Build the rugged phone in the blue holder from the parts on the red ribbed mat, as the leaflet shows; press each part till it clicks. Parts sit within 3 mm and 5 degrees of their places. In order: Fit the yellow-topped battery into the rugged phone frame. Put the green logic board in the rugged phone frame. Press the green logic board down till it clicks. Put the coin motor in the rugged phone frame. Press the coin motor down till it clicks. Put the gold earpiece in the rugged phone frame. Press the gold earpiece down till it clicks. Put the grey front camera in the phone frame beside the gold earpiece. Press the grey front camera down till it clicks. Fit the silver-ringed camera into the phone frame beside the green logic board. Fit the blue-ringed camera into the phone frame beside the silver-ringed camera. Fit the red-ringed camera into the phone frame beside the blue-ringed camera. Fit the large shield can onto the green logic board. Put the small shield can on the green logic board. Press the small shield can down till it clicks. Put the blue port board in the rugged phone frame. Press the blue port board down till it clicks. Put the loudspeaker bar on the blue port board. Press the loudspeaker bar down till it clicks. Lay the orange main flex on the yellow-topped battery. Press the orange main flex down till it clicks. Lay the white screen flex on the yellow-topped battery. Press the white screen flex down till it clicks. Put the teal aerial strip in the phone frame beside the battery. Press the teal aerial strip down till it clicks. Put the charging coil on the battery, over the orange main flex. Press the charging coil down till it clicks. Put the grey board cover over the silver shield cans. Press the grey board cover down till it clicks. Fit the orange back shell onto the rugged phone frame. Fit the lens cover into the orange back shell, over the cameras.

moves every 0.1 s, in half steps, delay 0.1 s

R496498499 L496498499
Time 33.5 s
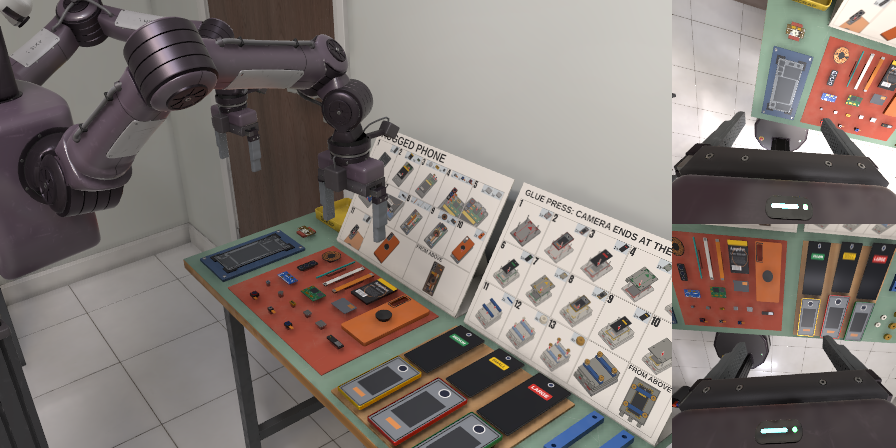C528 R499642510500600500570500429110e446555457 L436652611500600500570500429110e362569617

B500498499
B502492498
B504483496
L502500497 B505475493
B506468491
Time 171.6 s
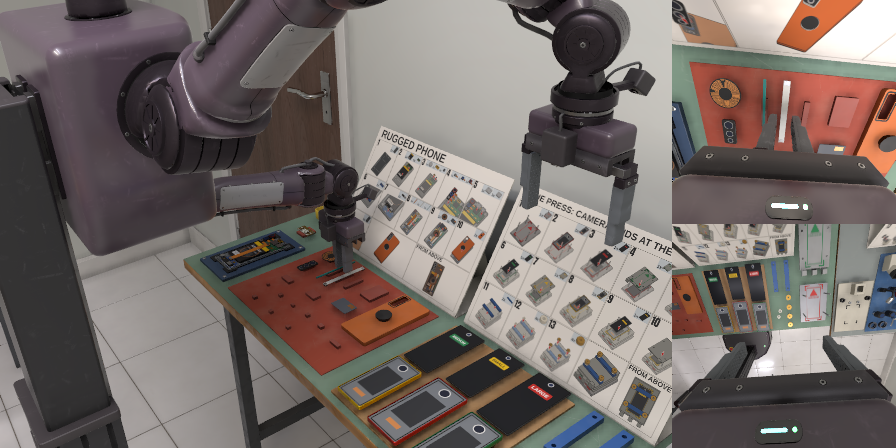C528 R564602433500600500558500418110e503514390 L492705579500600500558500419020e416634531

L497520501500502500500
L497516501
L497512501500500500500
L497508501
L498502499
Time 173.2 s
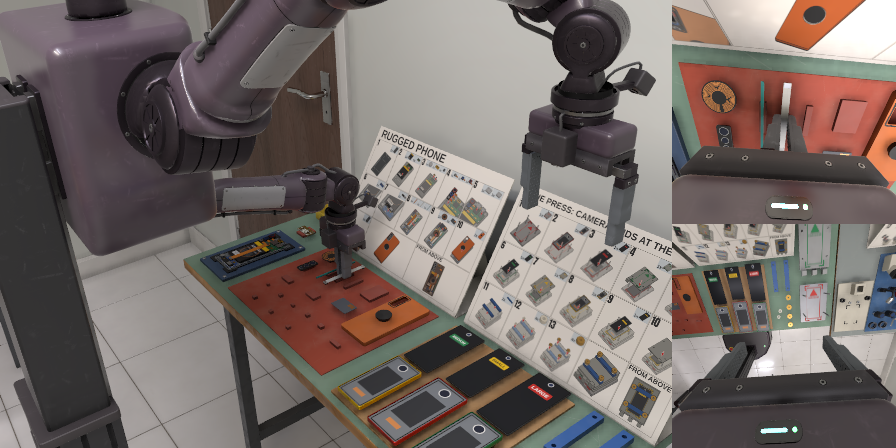C528 R564602433500600500558500418110e503514390 L492709579500600500558500419009e417634532

L463466516
L436476532
L413490541
L406498546
L405500548
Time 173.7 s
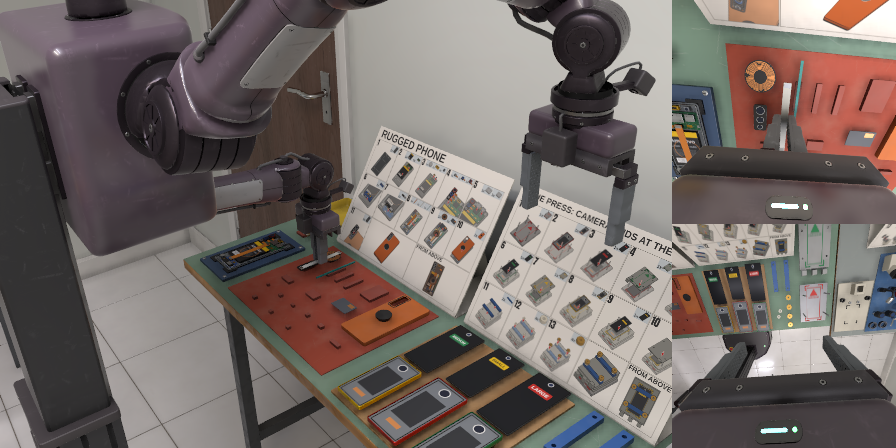C528 R564602432500600500558500418110e503514390 L476703587500600500558500419009e408637529

L405500548
L406500546
L407502544
L410506544500498500500
L419508540
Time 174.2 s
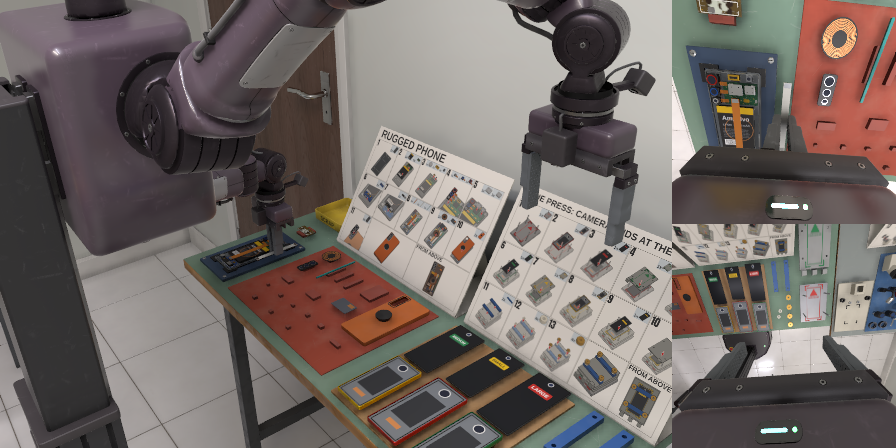C528 R564602432500600500558500418110e503514390 L453703598500600500558500418009e399638526

L432510532
L455510521
L475506512
hold
L497498501
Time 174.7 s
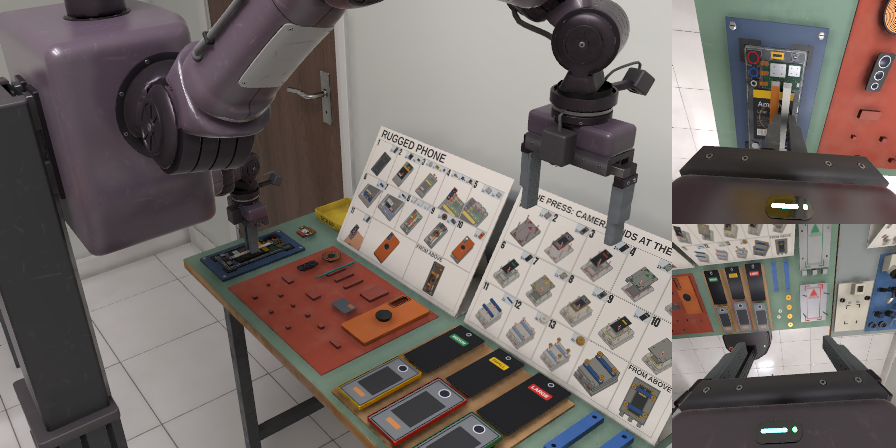C528 R564602433500600500558500418110e503514390 L437706606500600500559500419009e397638526

hold
hold
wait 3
L498504499
L498508499
L498510499
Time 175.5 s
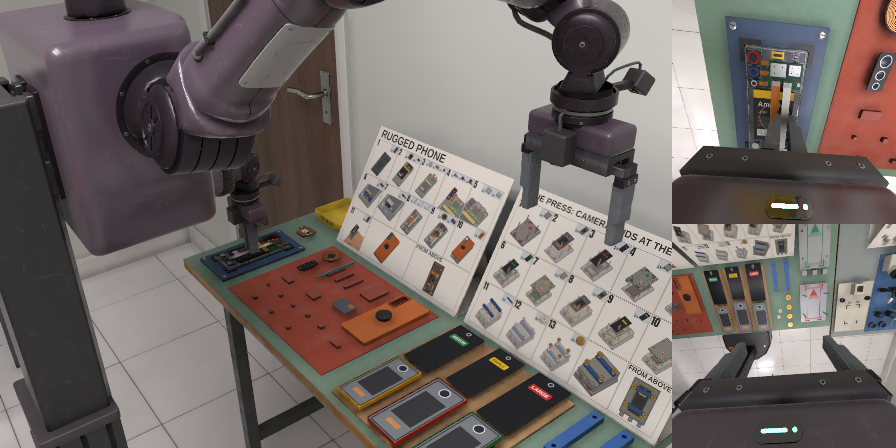C528 R564602433500600500558500418110e503514390 L437706606500600500559500419009e397638526

L498508499500500500505
hold
hold
hold
hold
